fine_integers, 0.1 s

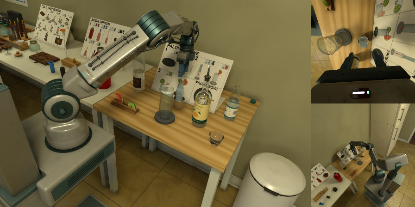R 684 -126 223, 0 0 -100, 99 11 0, 58. Base. Camera -302 -602 774, 69 44 -57, 57 -82 4
68361,-12554,22252,-20942,-23383,51,5822,0,0,0

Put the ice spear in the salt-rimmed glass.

68386,-12332,18240,-20981,-23410,12,5822,-1,0,3
